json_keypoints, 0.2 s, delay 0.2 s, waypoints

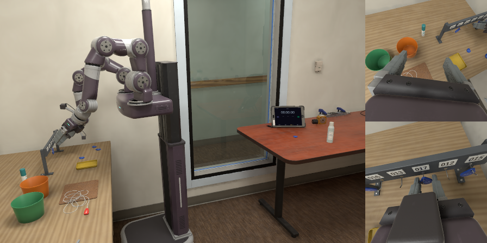R 518 -310 150, 78 -9 -62, -11 -99 1, 31. L 441 155 319, 58 -41 -70, -61 -79 -4, 94. Base. Camera 322 1496 710, -33 -90 -27, -93 36 -5
{"right": {"points": [424.7, -299.8, 224.4, 521.2, -285.1, 150.2, 515.7, -335.9, 150.5]}, "left": {"points": [371.2, 205.0, 402.6, 406.6, 110.3, 316.4, 476.2, 200.4, 321.4]}, "base": [0.0, 0.0, 0.000]}

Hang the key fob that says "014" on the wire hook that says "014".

{"right": {"points": [440.3, -302.5, 253.0, 510.6, -286.3, 154.2, 505.6, -333.4, 154.3]}, "left": {"points": [371.1, 205.2, 402.6, 406.5, 110.4, 316.4, 476.2, 200.5, 321.4]}, "base": [-0.2, 0.4, 0.001]}
